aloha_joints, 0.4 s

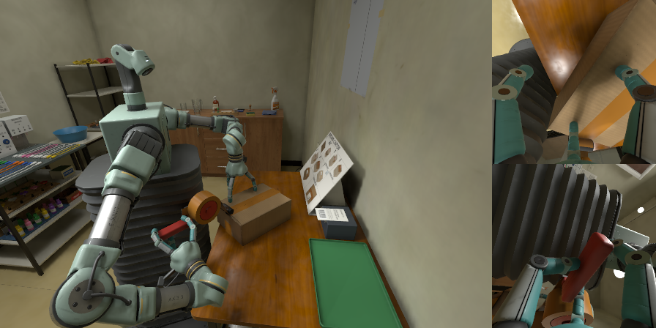R joints -40 59 2 109 -83 127 29, 74 -275 147, -45 88 13, 21 -4 98, 64, tips 0 3 133, 43 29 148, -51 42 145. L joints 76 8 -88 113 -142 114 57, 362 -44 116, 1 -3 -100, 99 -16 2, 136, tips 0 76 146, 65 -38 147, -67 -39 146. Torso joints 348. Base. Camera 182 -881 662, 23 87 -44, 96 -27 -3
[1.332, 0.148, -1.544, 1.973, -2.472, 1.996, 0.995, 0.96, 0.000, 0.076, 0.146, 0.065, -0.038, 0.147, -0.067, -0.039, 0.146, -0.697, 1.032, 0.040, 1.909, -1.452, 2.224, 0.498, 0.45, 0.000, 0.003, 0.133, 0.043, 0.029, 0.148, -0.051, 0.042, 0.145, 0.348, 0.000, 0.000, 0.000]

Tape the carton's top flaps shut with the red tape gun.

[1.329, 0.141, -1.562, 1.953, -2.465, 2.002, 0.981, 0.86, 0.000, 0.071, 0.148, 0.065, -0.038, 0.147, -0.055, -0.037, 0.149, -0.689, 1.037, 0.013, 1.890, -1.475, 2.230, 0.445, 0.47, 0.000, 0.019, 0.117, 0.042, 0.014, 0.145, -0.052, 0.026, 0.149, 0.348, 0.000, 0.000, 0.000]
